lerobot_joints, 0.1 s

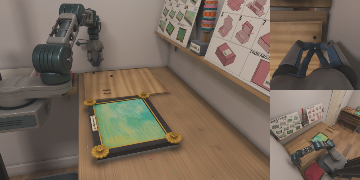R joints 6 -75 52 59 -4 66 28, 404 475 75, -1 6 -100, 71 70 4, 7, tips 0 -13 158, 13 0 157, 0 13 157, -13 0 157. Torso joints 559. Base. Camera 341 -844 520, 21 87 -44, 97 -23 1
{"j1.pos": 6.5, "j2.pos": -75.1, "j3.pos": 52.0, "j4.pos": 58.6, "j5.pos": -4.0, "j6.pos": 66.1, "j7.pos": 27.7, "grip.pos": 5, "thumb_x.pos": 0.0, "thumb_y.pos": -13.1, "thumb_z.pos": 157.5, "index_x.pos": 13.4, "index_y.pos": 0.0, "index_z.pos": 157.2, "middle_x.pos": 0.0, "middle_y.pos": 13.2, "middle_z.pos": 157.3, "ring_x.pos": -13.4, "ring_y.pos": 0.0, "ring_z.pos": 157.4, "t1.pos": 558.9, "forward.pos": 0.0, "left.pos": 0.0, "turn_left.pos": 0.0}

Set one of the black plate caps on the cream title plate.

{"j1.pos": 6.5, "j2.pos": -75.3, "j3.pos": 53.6, "j4.pos": 59.0, "j5.pos": -3.5, "j6.pos": 63.7, "j7.pos": 27.3, "grip.pos": 5, "thumb_x.pos": 0.0, "thumb_y.pos": -13.0, "thumb_z.pos": 157.6, "index_x.pos": 13.1, "index_y.pos": 0.0, "index_z.pos": 157.1, "middle_x.pos": 0.0, "middle_y.pos": 13.4, "middle_z.pos": 157.4, "ring_x.pos": -13.2, "ring_y.pos": 0.0, "ring_z.pos": 157.4, "t1.pos": 559.0, "forward.pos": 0.0, "left.pos": 0.0, "turn_left.pos": 0.0}
